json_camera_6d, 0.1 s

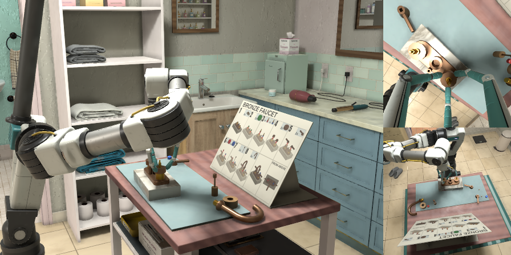R -109 131 1434, 1 97 24, 57 19 -80, 35, tips 0 -20 198, 22 13 199, -21 15 198. Base. Camera 581, -1 -97 -25
{"arm": {"position": [-0.109, 0.131, 1.434], "rotation": [0.824, -0.143, 0.548, 0.567, 0.190, -0.802], "gripper": 0.035, "thumb": [0.000, -0.020, 0.198], "index": [0.022, 0.013, 0.199], "middle": [-0.021, 0.015, 0.198]}, "base": [0.000, 0.000, 0.000]}

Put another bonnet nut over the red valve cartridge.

{"arm": {"position": [-0.107, 0.132, 1.435], "rotation": [0.998, -0.022, 0.060, 0.064, 0.238, -0.969], "gripper": 0.020, "thumb": [0.000, -0.004, 0.194], "index": [-0.017, 0.001, 0.184], "middle": [0.017, -0.002, 0.182]}, "base": [0.000, 0.000, 0.000]}
